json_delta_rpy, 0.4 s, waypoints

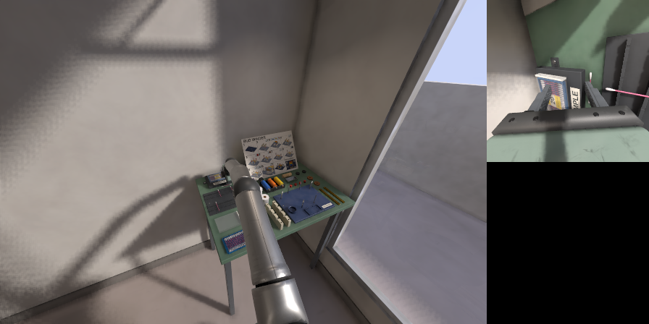R 865 -144 37, 55 0 -84, -84 1 -55, 66. Base. Camera 14 113 719, 77 -35 -53, -41 -91 0

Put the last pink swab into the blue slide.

{"arm": {"position": {"x": -11.8, "y": 0.2, "z": -1.1}}}
